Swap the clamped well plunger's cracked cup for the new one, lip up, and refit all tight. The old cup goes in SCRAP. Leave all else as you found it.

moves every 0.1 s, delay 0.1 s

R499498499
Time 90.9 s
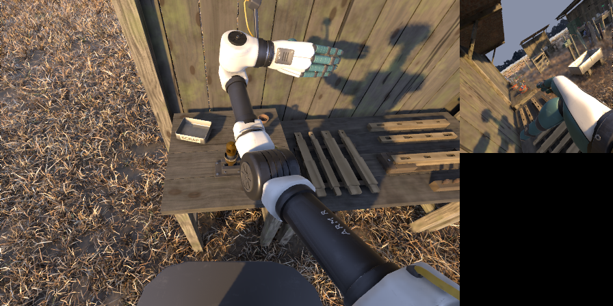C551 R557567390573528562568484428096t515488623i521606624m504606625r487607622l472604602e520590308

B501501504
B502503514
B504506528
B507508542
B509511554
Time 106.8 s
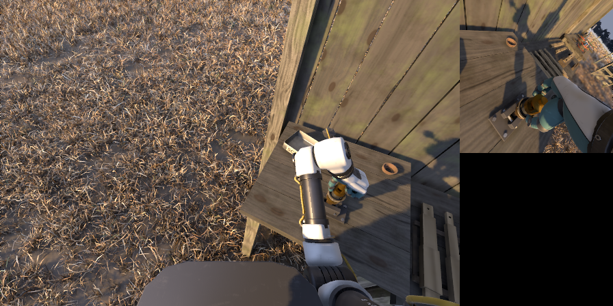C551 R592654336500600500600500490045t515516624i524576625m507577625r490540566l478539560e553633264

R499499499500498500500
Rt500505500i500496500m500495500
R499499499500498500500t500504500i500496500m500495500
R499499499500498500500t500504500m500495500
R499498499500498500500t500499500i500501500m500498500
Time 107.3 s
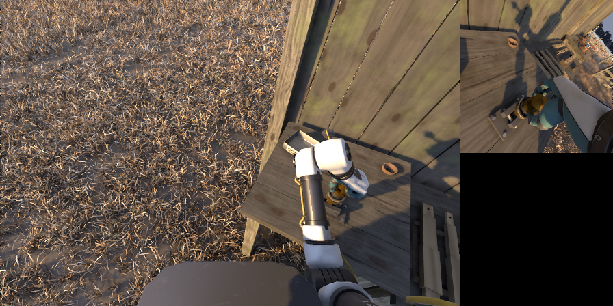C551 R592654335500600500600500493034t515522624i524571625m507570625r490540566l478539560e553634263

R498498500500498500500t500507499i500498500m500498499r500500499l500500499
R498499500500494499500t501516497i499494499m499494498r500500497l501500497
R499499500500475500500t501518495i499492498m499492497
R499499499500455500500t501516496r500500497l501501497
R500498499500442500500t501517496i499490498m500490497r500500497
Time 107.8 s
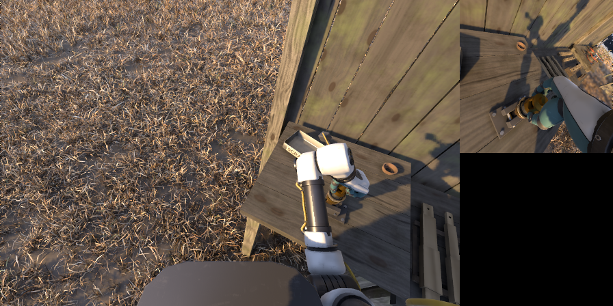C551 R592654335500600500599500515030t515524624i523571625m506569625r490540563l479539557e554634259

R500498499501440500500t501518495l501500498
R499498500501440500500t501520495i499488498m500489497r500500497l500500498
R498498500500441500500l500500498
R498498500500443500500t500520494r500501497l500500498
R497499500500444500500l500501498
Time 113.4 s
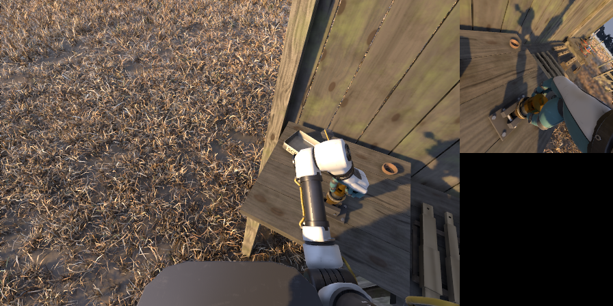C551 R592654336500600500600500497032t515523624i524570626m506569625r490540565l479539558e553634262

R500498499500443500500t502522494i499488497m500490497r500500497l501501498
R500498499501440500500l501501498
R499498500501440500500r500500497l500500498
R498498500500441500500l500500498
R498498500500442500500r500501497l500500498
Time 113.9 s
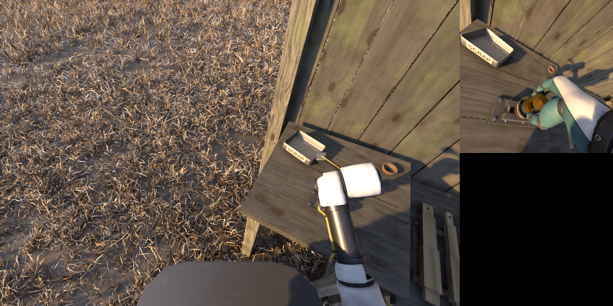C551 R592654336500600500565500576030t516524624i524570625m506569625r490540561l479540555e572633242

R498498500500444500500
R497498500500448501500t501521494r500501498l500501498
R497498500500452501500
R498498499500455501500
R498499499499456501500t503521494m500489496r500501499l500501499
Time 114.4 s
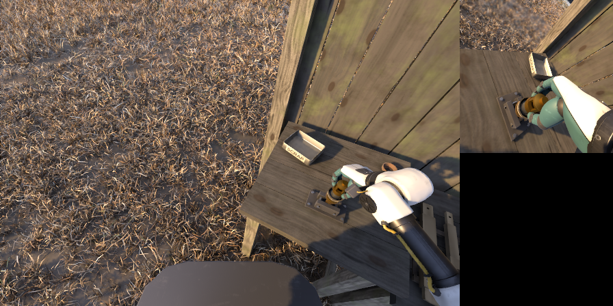C551 R591654336501600500478500597030t514524624i524570625m506569625r490541557l478541552e608608233

R498499499499457500500
R499499499499457500500
R499498499499452501500t504521494r499502499
R498498499499448501500
R498498498499445501500
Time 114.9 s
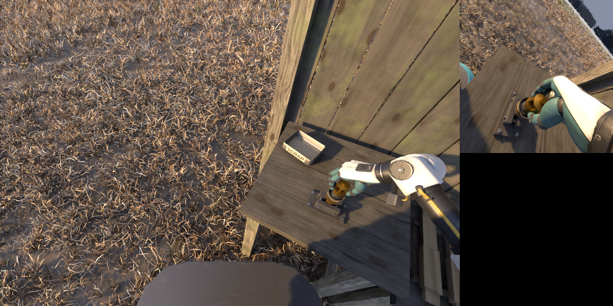C551 R591654336501600501416501555030t514524624i524570625m506569625r490542556l478542551e611604245

R498498498499444500500
R498498498499460500500
R498498497499480500500
hold
R499498497t502523494m500492497
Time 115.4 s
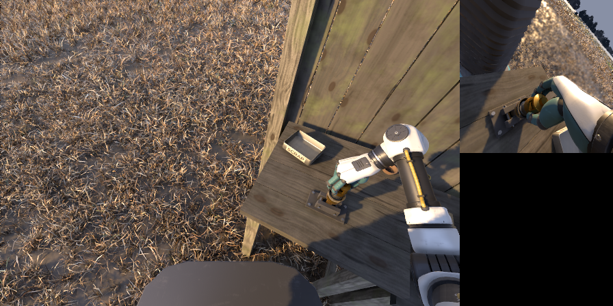C551 R591654335499600501401500485030t516523624i524569625m506568625r490543556l478542551e598612265

hold
R499498497499502499500t501514497i499494498m500495498
R499498497499504499500t500502500i500499500m500499500
R499498497499514500500t500498500i500502500m500502500
R500499498499533500500t501497500i500504500m500504500
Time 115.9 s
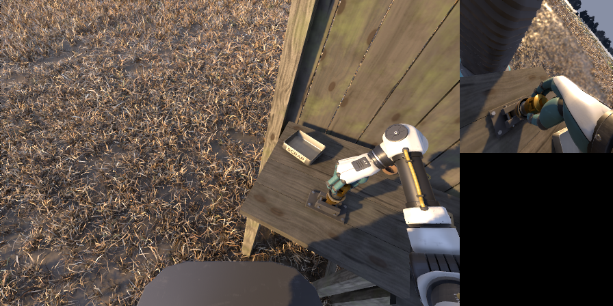C551 R591654336500600501401500487032t514522624i524569625m506568625r490543556l478542551e598612265

R500499498499549500500t501495500i500507500m500508500r500499501l500499501
R500499498500555500500t501496500r500499502
R500498499500553500500t500498500r500498506l500499504
R499499500500550500500r500499504l501497505
R499499501500546500500t500501500r500499507l501499506
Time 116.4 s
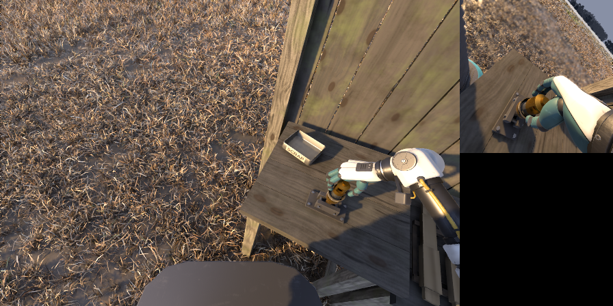C550 R591654336501600500417501556045t515516625i524576625m506576625r490542558l478541552e612604245

R498499501501544500500
R498498501501545500500r500499503l501501503
R498499500501547500500r500500502
R499499500500548500500r500500501l500500501
R500499500500552500500
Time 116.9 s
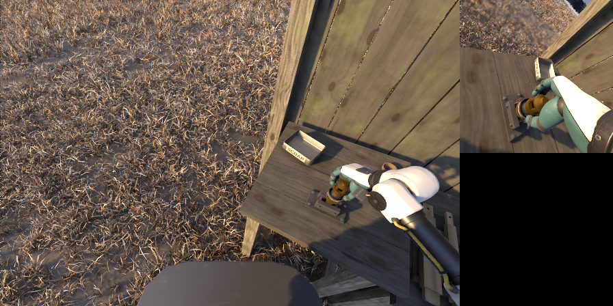C551 R591653336500600500480500598045t515517625i524576625m506577625r490540566l479540559e608608233

R500499501500555499500
R499499501500559499500
R498500501499560499500
R499500500498561500500
R499500500498561500500
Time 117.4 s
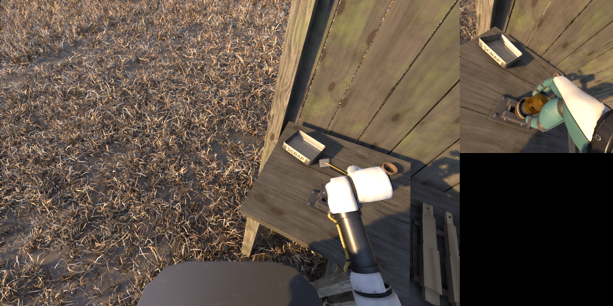C550 R592653336499600502568499574045t515517625i524576625m506577625r490540566l478540559e571634242

R499499500499561500500
R498499500499555499500
R498498500499534499500
hold
hold
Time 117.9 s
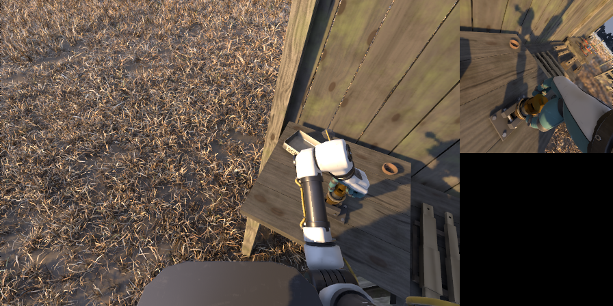C551 R592654335500600501600500492045t515517625i524576625m506577625r490540566l478540559e553634263

R499499499499500500500
hold
hold
R498498500500499500500t500503500i500498500m500498500
R498498500500498500500t500505500i500495500m500495500
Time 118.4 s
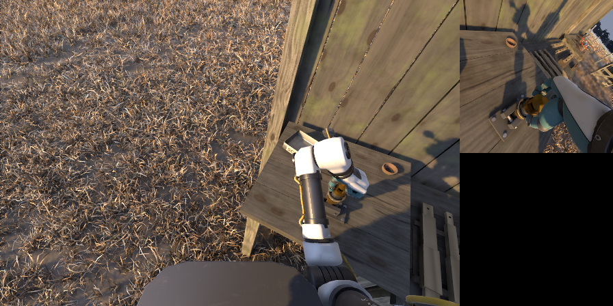C551 R592654336500600500600500490045t515517625i524576625m506577625r490540566l478540559e553633264

R499498499500498500500t500505500m500495500
R499498499500498500500t500505500i500495500m500495500
R499498499500498500500t500505500i500495500m500495500
R499498499500494500500t500499500i499500500m500495500
R499498499500476500500t500505499i499498499m500498499
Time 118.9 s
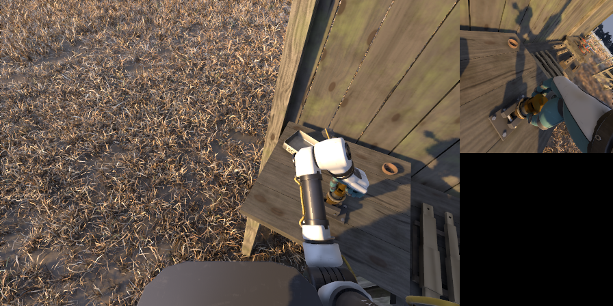C551 R592653336500600500600500493034t515522625i524571626m506571626r490540566l478540559e553633263

R499499499500455500500t500514497i499494499m500495498r500500497l501500498
R499498499500442500500t500517496i499492499m500494498
R499498500501439500500m500494498r500500497l501500497
R499498500501439500500t500516496i499491498m500493498r500500497
R498498500501441500500t501519495i499490497m500491497l501500498
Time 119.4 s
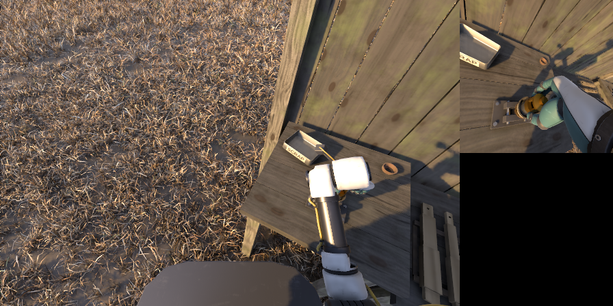C551 R592654336500600500579500561031t515524624i523571626m506569625r490540563l479540557e565635247

R498498500500443500500t501520494i499489497r500500497l500500498
R498498500500444500500l500500498
R497498500500448501500r500501497l500500498
R497498500500451501500
R497498500499455501500t502519495m500490496r500501498l500501498
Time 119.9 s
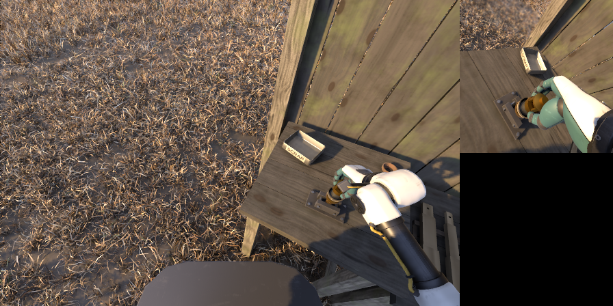C551 R591654336501600500494500600030t514525624i524571625m506570625r490540559l479540554e603613232

R498498500499457501500
R498498500499457501500
R498498499500456501500t504520495r500501499l500501499
R498498499500453500500
R498498499499450500500
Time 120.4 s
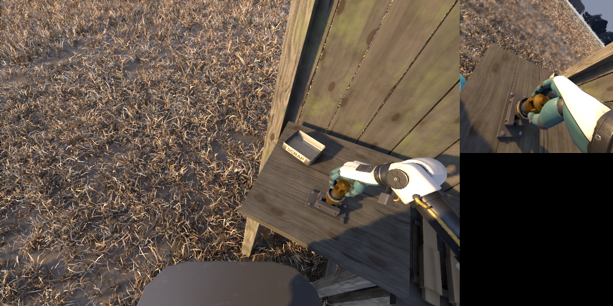C551 R591654336501600500427500569030t513524624i524570625m506569625r490541557l478541552e613602241

R497498499499447501500m500491497r499501499
R497498498499444501500
R497497498499457501500
R497497498498478500500
hold
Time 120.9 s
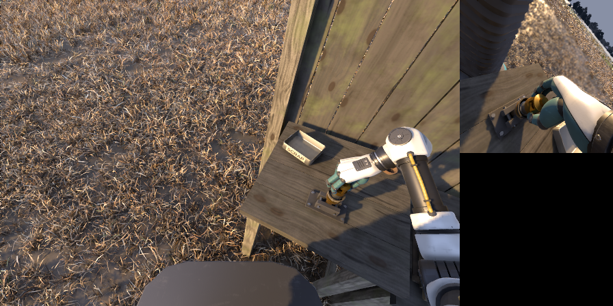C551 R591653336500600501400500490030t515523624i524569625m506568625r489543556l478542551e599612264

R498498497499499500500
hold
hold
R498498498499503500500t501514497i499494499m500495499
R498498498499509500500t500503500i500499500m500499500
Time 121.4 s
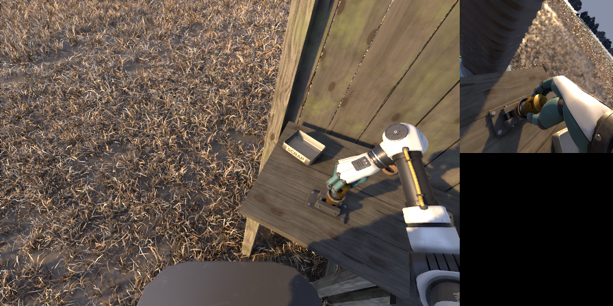C551 R591653336500600501401500485030t515523624i524569625m506568625r489543556l478542551e598612266

R499498497499527500500t500499500i500502500m500502500
R499498498499545500500t501497500i500504500m500504500
R500499498499553500500t502495500i500507500m500507500r500500501l500500501
R500499498500552500500i500505500m500506500r500500503l501498503
R500499499500550500500t500498500r500499503l501497504
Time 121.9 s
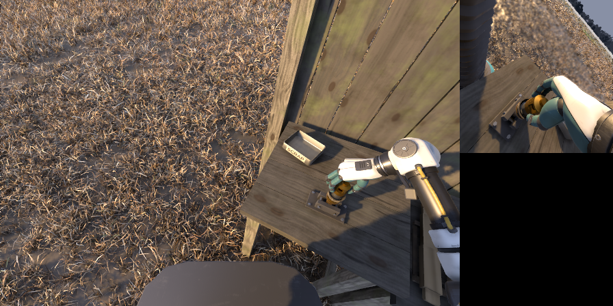C551 R591653336500600500406501535039t515518625i524573625m506573625r489543556l478542551e608607251

R499499500501547500500i500501500r500498506l501497504
R498498501501545500500l501500505
R498498501501545500500r500500504l500501503
R498498501500546500500r500500502l500501503
R499499501500548500500r500500502
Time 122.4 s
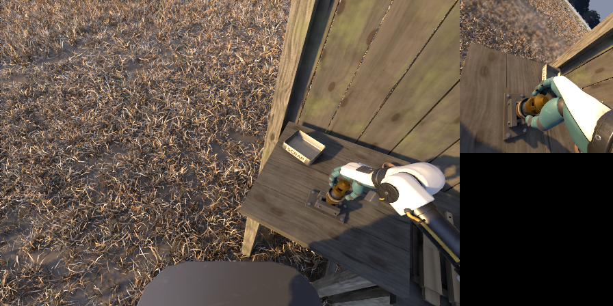C551 R591653335500600500459500591045t515516625i524576625m506576625r490541563l479539558e613602235

R500500501500550500500
R500500501500554499500r500500501
R499499501500556499500
R499499501499557500500
R499500500499559500500
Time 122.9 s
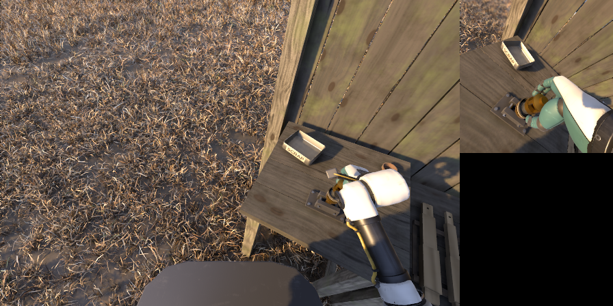C550 R591653336499600501544499590045t515516625i524576625m506576625r490541566l478539560e583629237

R499500500499561500500
R498500500498561499500
R498499500498560500500
R498499500499544500500
R498499500499523499500
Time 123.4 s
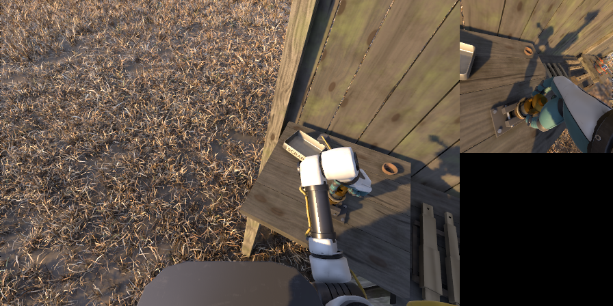C551 R592653335499600501599500511045t515516625i524576625m506576625r490541566l478539560e555635259

hold
R498498499499501500500
hold
hold
R499499500500499500500t500506499i500495500m500496500
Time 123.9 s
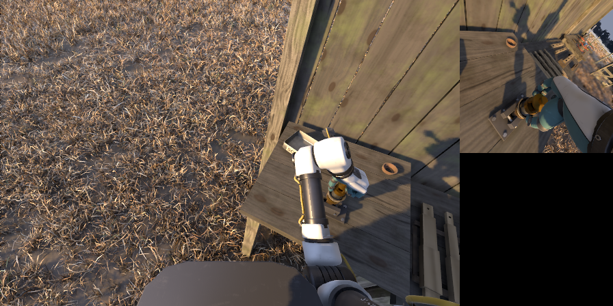C551 R591653336500600500600500490045t515516625i524576625m506576625r490541566l478539560e553633264

R499499500500498500500
R499499499500498500500t500505500i500495500m500496500
R499498499500498500500t500503500i500496500m500496500
R499498499500498500500t500498500i500501500m500496500
R499498500500494500500i500501500m500496500
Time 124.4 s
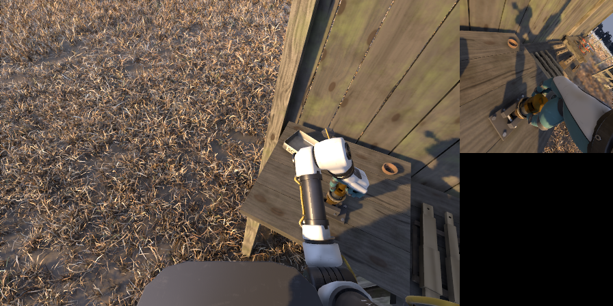C551 R591653336500600500600500493035t515521624i524571625m506571625r490541566l478539560e553633263

R499499500500476500500t500504500i500497500m500499500
R499499500500455500500t501513498i499493499m500496498r500500498l501500498
R499499499500442500500t501520496i499490498m500492497r500500497l501500497
R499497499501439500500t501514497i499492498m500494498
R499497499501440500500r500500497l501500497
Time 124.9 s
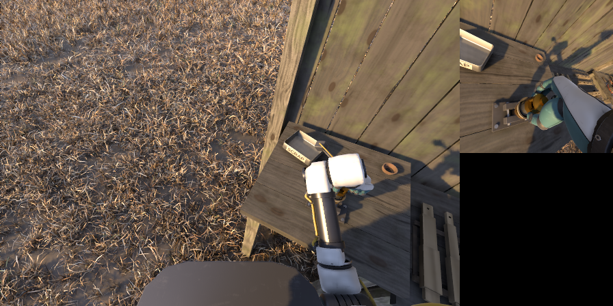C551 R592653336500600500585500552031t515524624i524570625m506570625r490541563l479539558e560635251

R499498500500442500500t501516496i499491498m500492498r500500497
R498498500500443500500t500518495i499489497m500491497l500500498
R498497500500444500500t500519495r500501497l500500498
R498498500500447501500l500500498
R498498500500451501500r500501497l500501498
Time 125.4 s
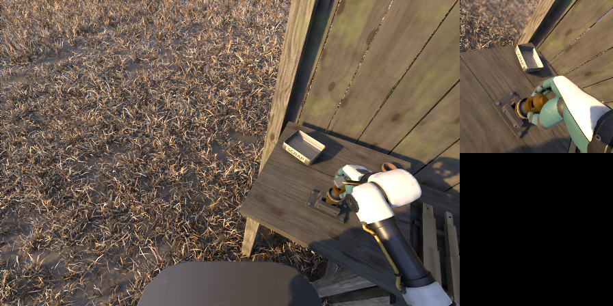C551 R591653336501600500503500600030t515525624i524570625m506570625r490541559l479540554e596620233

R498498500500455501500
R498498499500456500500
R499498500500456500500t504518495r500501499l500501499
R499498500499456501500
R499498499499453501500
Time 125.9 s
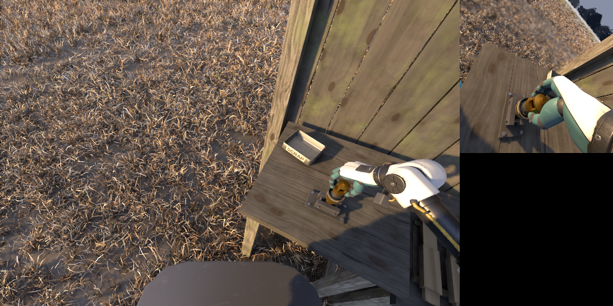C551 R591653336501600500432501574030t514524624i524570625m505570625r490542557l478541552e614601238

R498498499500450501500t503516496i498491498m501492497r500501499l500501499
R498498499500447500500t503519495i498490498m500491497
R498498499499445500500m500491497
R497497498499458500500
R497497498499479500500
